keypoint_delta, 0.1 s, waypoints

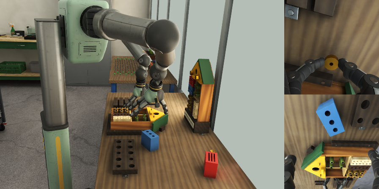R 63 477 1092, -7 95 30, -98 0 -21, 126, tips 0 -75 145, 23 103 129, 0 74 147, -23 103 129. L 1 620 1487, -4 100 -1, 96 4 27, 20, tips 0 19 144, 23 -94 136, 0 -18 146, -23 -97 134. Base. Camera 659, 1 33 94, 100 -4 0

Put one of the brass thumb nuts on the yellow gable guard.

R499500501497500497506500500t500501500i500501500m500500500r500500500 L502442494484500500516501498t500489497i500504503m500515495r500508506 B500501500
